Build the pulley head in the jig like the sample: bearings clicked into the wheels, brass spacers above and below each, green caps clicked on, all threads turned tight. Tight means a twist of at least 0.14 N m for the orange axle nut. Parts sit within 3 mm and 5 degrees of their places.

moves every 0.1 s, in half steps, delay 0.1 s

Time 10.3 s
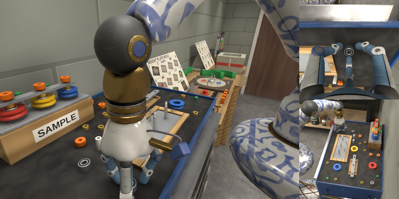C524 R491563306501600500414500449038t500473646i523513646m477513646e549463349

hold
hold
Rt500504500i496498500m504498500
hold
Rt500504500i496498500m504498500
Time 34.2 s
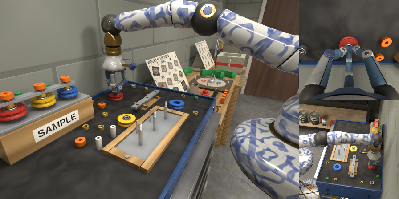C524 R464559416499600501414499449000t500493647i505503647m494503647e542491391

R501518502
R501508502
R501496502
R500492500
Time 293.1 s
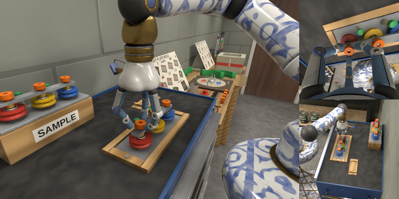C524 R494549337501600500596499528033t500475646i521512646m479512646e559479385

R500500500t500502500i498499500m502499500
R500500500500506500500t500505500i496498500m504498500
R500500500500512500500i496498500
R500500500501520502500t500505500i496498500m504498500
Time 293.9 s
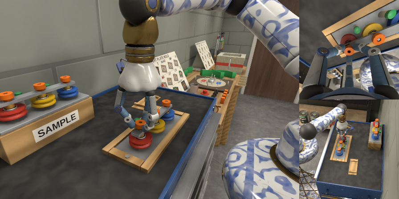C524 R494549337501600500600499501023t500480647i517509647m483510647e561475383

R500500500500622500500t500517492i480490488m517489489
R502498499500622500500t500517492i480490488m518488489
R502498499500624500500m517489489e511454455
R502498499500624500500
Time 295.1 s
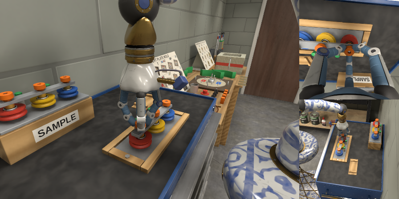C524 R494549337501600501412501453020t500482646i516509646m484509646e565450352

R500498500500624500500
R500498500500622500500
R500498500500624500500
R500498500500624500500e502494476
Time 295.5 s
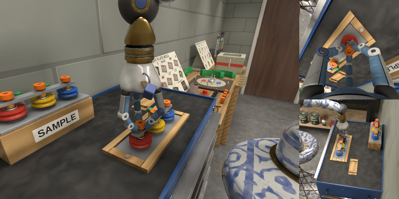C524 R494549337501600500408501538020t500482646i516508646m485509646e565447344

R500498500500626500500m517487489
R500498500500624500500
R500498500500622500500
R500498500500622500500
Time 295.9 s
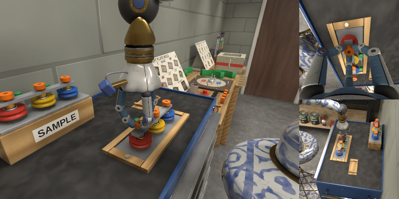C524 R494549337500600500473501596020t500482646i515509646m484509646e565446339

R500498500502622499500
R502498499502624499500e500496487
R502498499500616500500
R503498501500574500500
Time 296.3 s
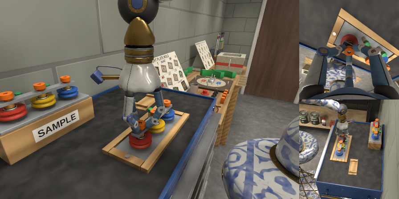C524 R494549337500600500557500582020t500482646i515509646m484509646e564445335

R502498499500530500500
hold
hold
R500498500500494500500t500512495i486492493m513491493
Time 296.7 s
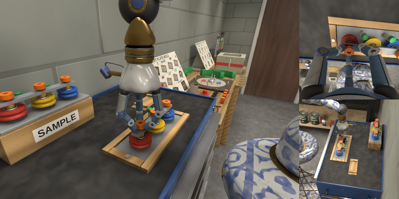C524 R494549337500600500581500559020t500482646i515509646m484509646e564445334

R500498500500486500500t500504498i495497498m505497498
R502498499500480500500t500499500i501500500m499500500
R502498499500472500500t500499500i501500500m499501500
R500498500500436500500t500498500i502500500m499501500
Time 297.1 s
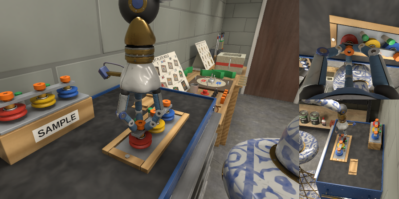C524 R494549337500600500576500565022t500481646i516510646m483509646e564445334

R500500500500400500500t500498500i502500500m499502500
R501500502500380500500t500497499i502501499m498502499
R500500500500378500500t500498500i502501499e503504520
R500500500500376500500t500498500m498501500
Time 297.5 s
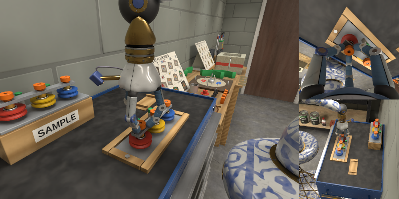C524 R494549337500600500524500597027t500478646i519511646m482510646e564445336

R500500500500376500500
R500500500500376500500i501501501m499501501
R500500500500376500500m499501501e502506529
R501498502500376500500
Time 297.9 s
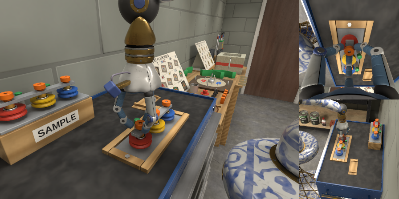C524 R494549337500600500440500580031t500476646i520512646m480511646e565446340

R501498502500376500500t500499500
R500500500500376500500e503510535
R500500500500376500500
R500500500500376500500
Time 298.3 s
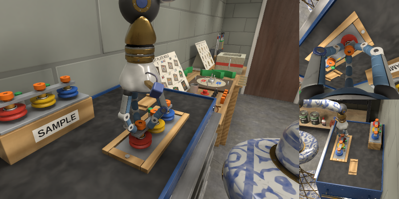C524 R494549337500600500400500503032t500476646i521512647m479512647e565448347

R500500500500376500500e501520549
R500500500500376500500
R501500502500376500500
R500500500500376500500e496534557
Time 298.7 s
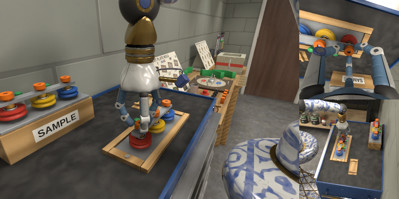C524 R494549337500600500435500424033t500475646i521512647m479512647e565452356

R499500498500376500500
R500500500500376500500
R500500500500376500500
R500500500500376500500e490548553
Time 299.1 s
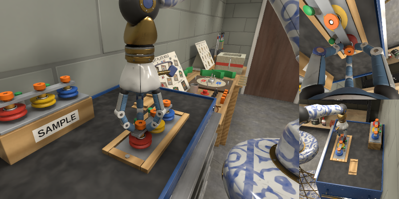C524 R494549337501600500518500402033t500475646i521512647m479512647e565459368

R500500500500378500500
R500500500500376500500
R502500499500376500500e486554544
R500500500500376500500
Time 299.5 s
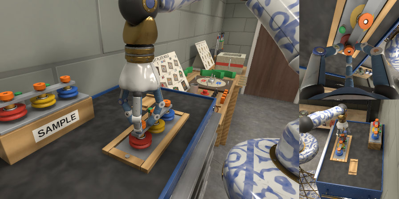C524 R494549337501600500588499452033t500475646i521512647m479512647e562469378

R500500500501386502500
R500500500501426502500
hold
hold
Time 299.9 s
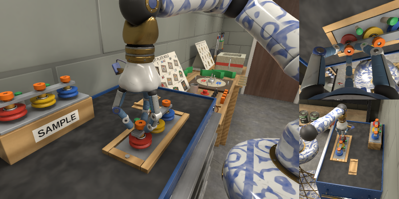C524 R494549337500600500597500526033t500475646i521512647m479512647e560478385

R500500500500500500500
hold
hold
R500500500500506500500t500502500i497498500m503499500
R500500500500512500500t500504500i495497500m504498500
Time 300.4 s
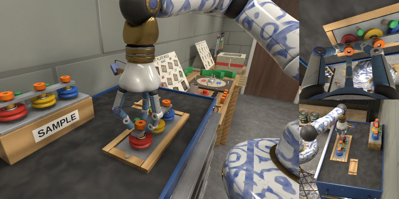C524 R494549337500600500596500528033t500475646i521512647m479512647e560478385

R500500500499518498500t500504500m505497500
R500500500499530498500t500504500i495497500m504497500e500492494
R499500498500564500500t500504501i495497500m505497500
R499498498500600500500t500502500i499499499m500500499
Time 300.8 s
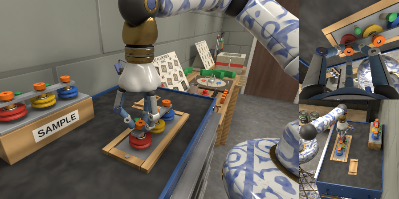C524 R494549337501600500600499509023t500480646i517510647m483510647e560477384

R502498499502620499500t500505497i491495495m508494495e513452465
R500500500500624500500t500511494i483492490m515489491
R500500500500624500500t500516492i478489487m521487488
R501498502500624500500
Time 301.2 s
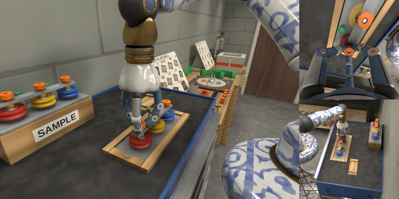C524 R494549337501600500573499432021t500481646i515509646m485509646e562468377

R500498500500626500500i480489488m520488488
R501498502500624500500e508458448
R501498502500624500500m519488488
R503498501500622500500
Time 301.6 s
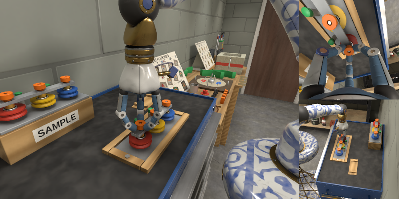C524 R494549337501600500493500400020t500481646i515509646m485509646e565458366

R503498501500624500500
R503498501499624498500e500474449
R502498499499624498500
R502498499500622500500
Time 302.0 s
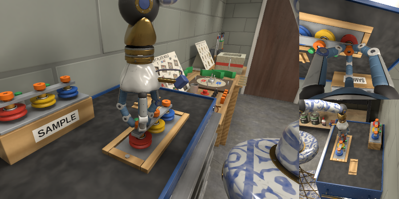C524 R494549337500600500418500443020t500482646i515509646m485510646e565451354

R502498499500624500500e500484460
R502498499500624500500
R502498499499624498500
R502498499500624500500
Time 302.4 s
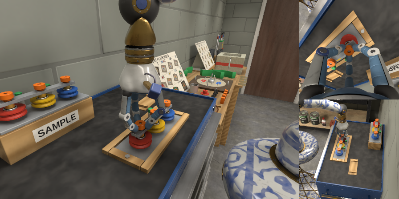C524 R494549337500600500404500528020t500482646i515509646m485509646e565447346

R502498499500624500500
R502498499500624500500e499494479
R502498499500624500500
R502498499500624500500
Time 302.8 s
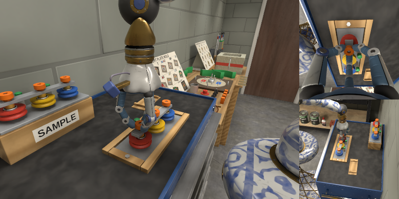C524 R494549337500600500461500592020t500481646i515509646m485509646e565446340

R501498497500624500500
R499498498500624500500
R499498498500624500500
R499498498500616500500
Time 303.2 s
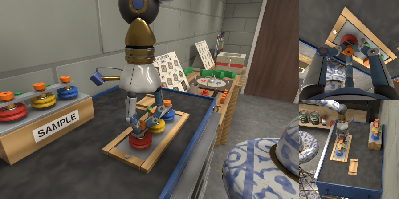C524 R494549337500600500548500588020t500482646i515509646m485509646e564445335

R500498500500574500500e501500497
hold
hold
hold
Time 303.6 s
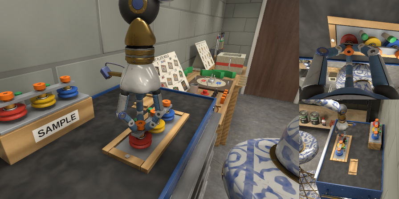C524 R494549337500600500581500559020t500482646i515509646m485509646e564445334

R500498500500500500500
Rt500511495i484492492m514490492
R500498500500494500500t500504499i495497498m505497498
R500498500500488500500t500499500i501500500m499500500
R500498500500482500500t500499500i501500500m499501500
R499500498500472500500t500498499i501501499m499501499
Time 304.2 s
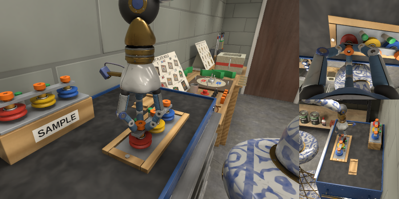C524 R494549337500600500578500562022t500480647i516510647m484510647e564445334

R500500500500438500500t500498499i502501499m499501499
R500500500500402500500t500497500i503501500m498502500
R500500500500384500500t500498500i503500500
R500500500500380500500i503501500m498501500
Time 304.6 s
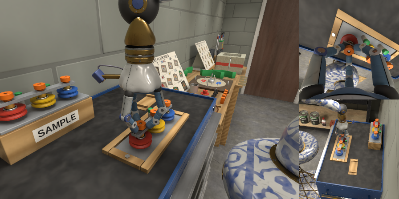C524 R494549337500600500545500589027t500478646i518511646m482511646e564445335

R500500500500378500500t500499500m498501500e502504523
R500498500500380500500
R501498502500382500500
R500500500500380500500
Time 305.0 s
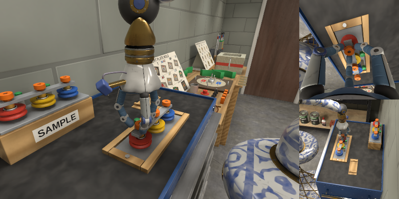C524 R494549337500600500462500592032t500476646i521512646m480512646e565446339

R500500500500380500500e500508530
R500500500499380498500
R501500502499378498500
R500500500500380500500
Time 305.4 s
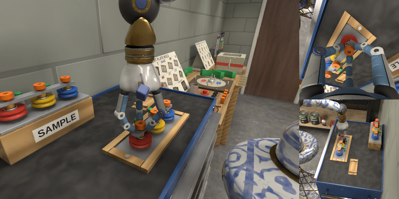C524 R494549337500600500405500531032t500476646i521512646m479513646e565447345

R502500499500380500500e502514540
R502500499500380500500
R500500500500382500500
R500500500500382500500e498526552
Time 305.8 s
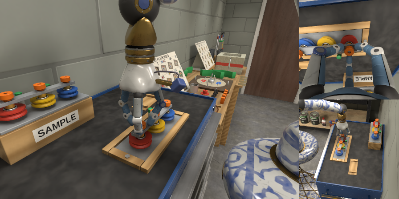C524 R494549337500600500415501447032t500476646i521512646m479513646e565450353

R500500500500380500500
R501500502500380500500
R500500500500380500500
R499500498499380498500e491544555
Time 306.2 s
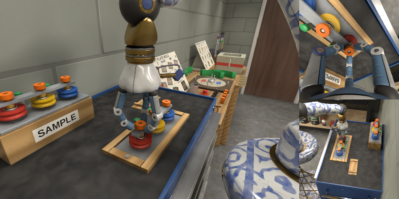C524 R494549337500600500485500401032t500476646i521512646m479513646e565456363

R500500500500380500500
R500500500500382500500
R500498500500380500500
R500500500500388500500e486550544
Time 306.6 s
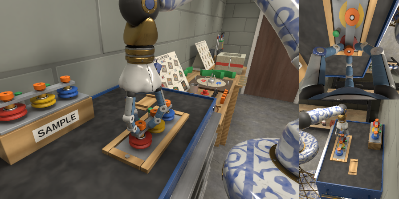C524 R494549337501600500565500424032t500476646i521512646m479513646e563465374

R501500502500428500500
R500500500500472500500
hold
hold
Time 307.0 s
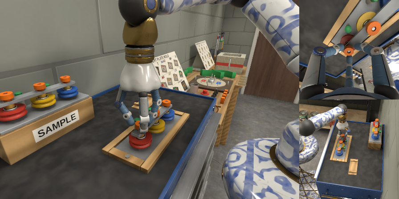C524 R494549337501600500595499469032t500476646i521512646m479513646e562471380

R500500500500506500500t500501500i498499500m501498500
R502500499500512500500t500503500i496498500m503497500
R502500499500520500500
R501500502500530500500t500503500i496498500m504498500
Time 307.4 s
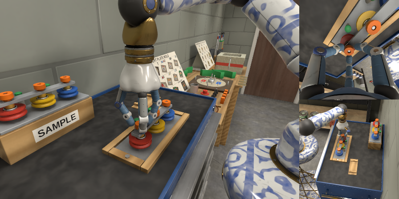C524 R494549337501600500594499465030t500477646i520511646m480511646e562471380

R500500500500562500500t500499500i496498500m504498500
R500500500500596500500i496498500m504498500
R500498500500614500500t500502499i496498498m503498498e509456456
R500498500500620500500t500509497i489494494m510493494
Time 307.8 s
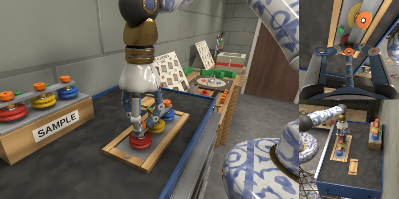C524 R494549337501600500571499429024t500478646i516510647m484510647e563465375

R498500501500620500500t500515494i483490489m517488489
R498498501500622500500t500515494i482489489m519487488e506460447
R501498502500620500500
R501498502500618500500m517487489
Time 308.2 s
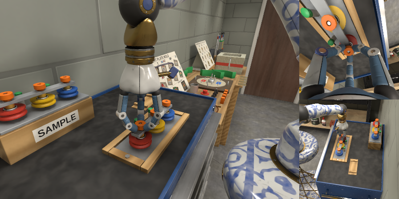C524 R494549337501600500492500400020t500481645i514509645m486511646e565457364

R501498502500620500500
R501498502500620500500e499476453
R501498502500620500500
R501498502500620500500
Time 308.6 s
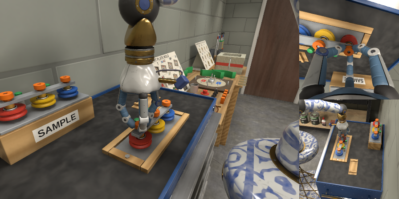C524 R494549337500600500419500441020t500481646i514509645m486511646e565450353

R503498501500620500500
R503498501500620500500e501490468
R503498501500618500500
R503498501500614500500
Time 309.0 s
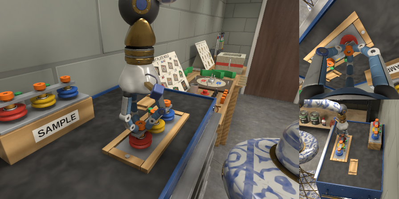C524 R494549337500600500403500524020t500481646i514509646m486511646e565447345

R502498499500600500500
R502498499500584500500
R502498499500574500500
R502498499500570500500t500513494i483492491m513486491
